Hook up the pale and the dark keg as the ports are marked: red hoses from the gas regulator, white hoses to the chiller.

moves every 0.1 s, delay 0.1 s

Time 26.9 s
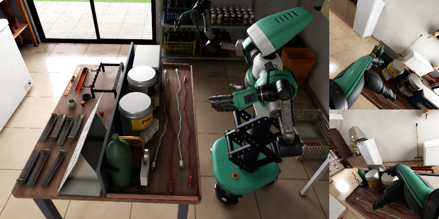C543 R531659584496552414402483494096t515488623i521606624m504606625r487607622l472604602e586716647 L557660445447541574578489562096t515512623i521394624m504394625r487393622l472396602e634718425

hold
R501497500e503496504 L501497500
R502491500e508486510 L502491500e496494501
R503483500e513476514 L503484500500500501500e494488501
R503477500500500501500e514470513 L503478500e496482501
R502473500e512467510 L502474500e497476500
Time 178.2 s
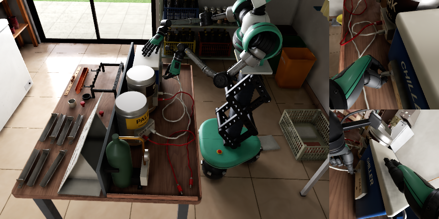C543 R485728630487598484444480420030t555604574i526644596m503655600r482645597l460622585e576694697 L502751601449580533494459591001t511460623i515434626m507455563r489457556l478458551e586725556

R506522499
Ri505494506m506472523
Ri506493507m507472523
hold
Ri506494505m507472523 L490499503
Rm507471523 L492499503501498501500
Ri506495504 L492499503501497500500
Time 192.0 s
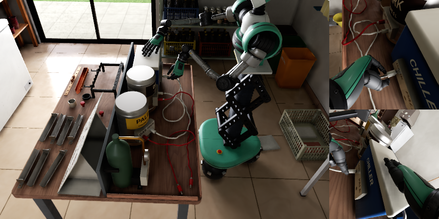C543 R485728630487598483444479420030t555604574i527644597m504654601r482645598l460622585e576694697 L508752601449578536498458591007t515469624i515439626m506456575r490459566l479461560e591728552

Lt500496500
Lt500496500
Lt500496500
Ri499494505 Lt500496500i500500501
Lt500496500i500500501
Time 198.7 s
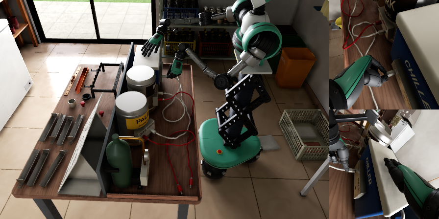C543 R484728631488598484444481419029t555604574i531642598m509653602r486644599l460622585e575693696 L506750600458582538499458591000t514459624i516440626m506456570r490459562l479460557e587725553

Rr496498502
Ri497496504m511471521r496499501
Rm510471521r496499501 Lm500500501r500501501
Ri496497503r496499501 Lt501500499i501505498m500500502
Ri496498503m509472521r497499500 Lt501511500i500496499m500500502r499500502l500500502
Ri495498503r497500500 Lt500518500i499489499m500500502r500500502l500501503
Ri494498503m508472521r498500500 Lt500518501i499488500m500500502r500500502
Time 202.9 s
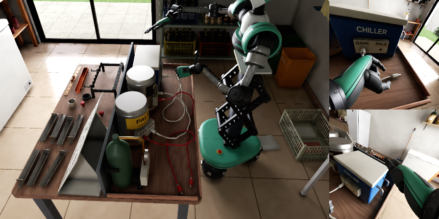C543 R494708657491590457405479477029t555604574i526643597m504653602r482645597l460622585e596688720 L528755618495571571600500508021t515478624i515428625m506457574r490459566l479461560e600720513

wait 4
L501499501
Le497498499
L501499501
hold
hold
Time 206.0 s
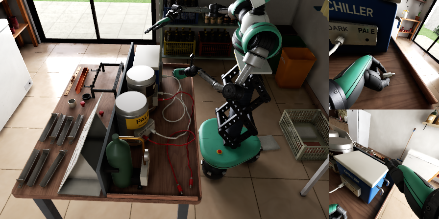C543 R494708657491590457405479477029t555604574i526643597m504653602r482645597l460622585e596688720 L523770633495571570600500507006t516468623i516439624m506456572r490460564l479461557e596727530

L500501500t501482495i502516495m500500499r500499500l500499500
L500502500t503468487i505530487m500500497r500500497l501500497
Lt504468485i506530485l501500497
Li506530485m500500497r500500497l501500498
Lt503468485m500500497r500500497l500500498
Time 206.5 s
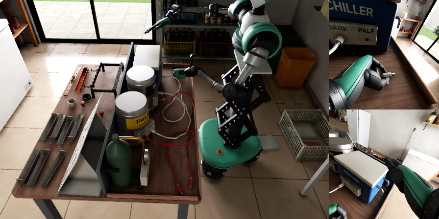C543 R494708657491590457405479477029t555604574i526643597m504653602r482645597l460622585e596688720 L524770633495571570600500507003t516467624i516440624m506456570r491460562l479461556e597727530

Lm500500497l500500498
Lt503468485i506531485m500500497r499500497l500500498
L500500500
L500496500t503467485m500500497r500499497l500499498
L500490500e494496495
Re500496501 L500484500e493494494
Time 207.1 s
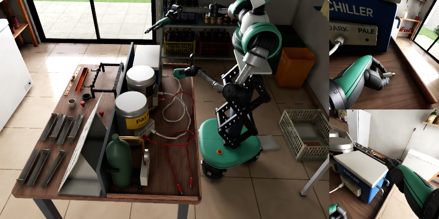C543 R494708657491590457405479477029t555604574i526643597m504653602r482645597l460622585e596688720 L524769633495571570600500507003t515466624i516440625m507456565r490459558l479460553e597727530

L500482499i506532484m500499498r499499499l500499499e494495494
L500483500e496496496
L500488500500501500500e497498498
L500493500r500499499l500499499e499498499
hold
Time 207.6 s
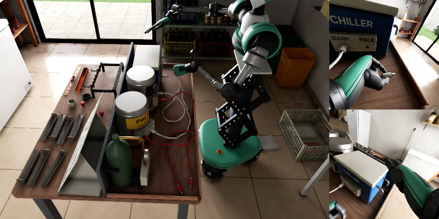C543 R494708657491590457405479477029t555604574i526643597m504653602r482645597l460622585e596687721 L523762633495571570600500506004t515466624i516439625m507455563r490458557l478459551e594725527

hold
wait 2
R500500499501498500500 L500497500501497499500t503470487i505529486r500499500
R499500497502495501500 L500492499501495499500t503473489i505526488
R498501494505492502500 L500487498502491498500t503475490i504525490
R497503491507490503500 L500483497503488497500t503476491i504523491
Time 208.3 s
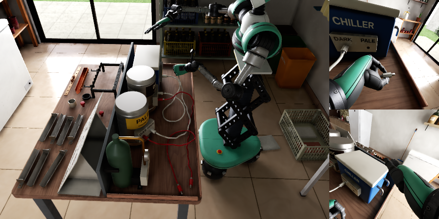C543 R494709657492590457406479473029t555604574i526643597m504653602r482645597l460622585e595687720 L523761632494571571600499510004t515466624i516439625m507455563r490457556l478458551e595725528

R496503488508487504500 L502480496503484496500t503477491i504522491
R496504488509485504500 L503479494503482496500e510509512
R495504488509484504500 L504481494504481496500t504478492e510509514
R495505487509484504500 L505483494504481496500i502522491e511509516
R495504487510484505500 L507485495504481495500t504478492e512509518
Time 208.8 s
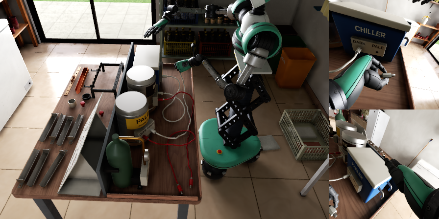C543 R492711652496595470417480449029t555604574i526643597m504653602r482645597l460622585e587687714 L524751630478568570593492537004t513466624i516439625m507455563r490457556l478458551e600730533

R496504487510484505500 L507487495504481496500i504521492e511508519
R496504487509484504500 L506491495503482496500
R496505487509485504500 L504495495503482495500
R495507485508486504500 L500498495504481495500
R493509484507489504500 L497501495504481496500
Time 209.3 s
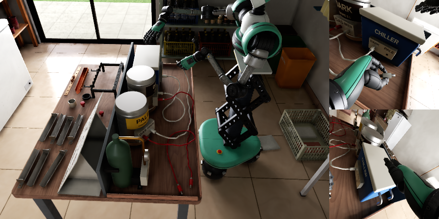C543 R489713646496599485437486424029t555604574i526643597m504653602r482645597l460622585e579686706 L526745627461566564575481564004t513466624i518439625m507455563r490457556l478458551e606734542

R493515486504494502500 L494503495504481496500
R494520489502498501500 L493503496504481496500e498501524
R496522494 L493504496503481495500e497499524
R498522497500500500500 L492504496503482495500e497498524
R499520499 L492504497504482496500e494496522
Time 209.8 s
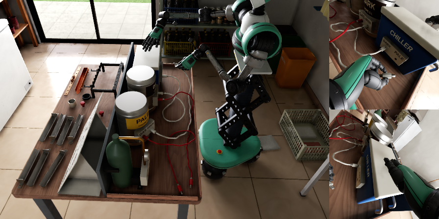C543 R486722640494599492446490416029t555604574i526643597m504653602r482645597l460622585e575688699 L523747624446566553547472584004t512466624i518439626m507455563r490457556l478458551e608735555

R500519499 L493504497504481496500e485494515
R500519499i501499501r500500499 L493504496504481496500e478492510
R500520499i501499502 L491505496504482495500e475490508
R500518499i501499502r500498502 L490506496503482495500e475489508
Ri501499502r500498503 L489505495503482495500e476487509
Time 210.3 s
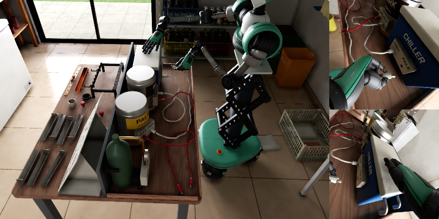C543 R486728639491599488446485417033t555604574i526646593m505658596r482648593l460622585e576692699 L519749622436567537515463592004t512466624i518439626m507455563r490457556l478458551e600731562

Ri501497505r500498503 L490505496504484495500e480488508
Ri501496506m499494508r500496505 L491504497503486496500e483489508
Ri501495506m499493509r500495507 L489503497502491497500e486491505
Ri501495507m499492510r500494507 L487501498501496498500e488492503
Ri501494507m499491511r500494508 L489500499501498499500e490494500
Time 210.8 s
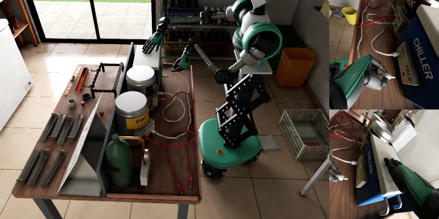C543 R486729640490598486447483417034t555604574i527647592m505659594r482649592l460622585e577693700 L515751620432570522487459590003t510465623i518439626m507455563r490457556l478458551e590726566

Ri501494507m499488514 L494501499e492496498
Ri501494507m499489513r500493508
Ri501493508m499488513r500494507
Ri501492508m499487514r500494506
Ri501492508m499486514
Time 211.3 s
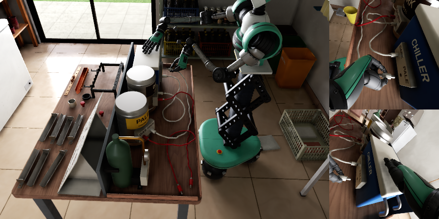C543 R486728639489598486447482417032t555604574i527645595m505657598r482646596l460622585e577693700 L512751620432570521486459590003t510465623i518439626m507455563r490457556l478458551e587724566

Rr500494506
Ri501493508m499486514r501493506
Ri501493508 L496501500
Rr501494506 L496502500
Rm499486514r501496505
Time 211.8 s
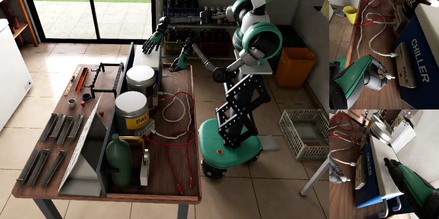C543 R485728639489598485447481417030t555604574i526643597m504655600r482644597l460622585e577693700 L512751619432570522486459590003t510465623i518439626m507455563r490457556l478458551e587724566

hold
Rm499486514r501495506
R501517501i501494506m499485515r501494506
L497501500501499499500
Rm499485515r501495506 L497501500502498499500e497498499
Ri502494506m499485515r501495506 L497501500504497498500e494496497
Rr501495505 L496501499506495497500
